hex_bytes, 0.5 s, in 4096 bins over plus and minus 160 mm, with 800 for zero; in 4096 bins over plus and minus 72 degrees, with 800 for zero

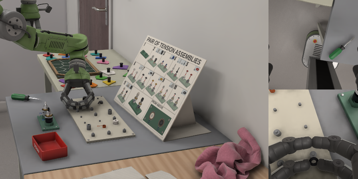R -190 564 1431, 7 74 -67, -99 0 -10, 0, tips 19 -8 130, 18 5 131, -18 13 131, -18 -12 130. L -401 386 1690, 0 100 0, 48 0 -88, 126, tips 18 74 147, 18 -74 147, -18 -74 147, -18 74 147. Base. Camera 587, 1 32 95, 100 -2 0

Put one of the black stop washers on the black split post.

97889A78F80275B800FFF8008008008008008008008008008008008008027FC801800800800000800800800800800800800800800800800800800800800
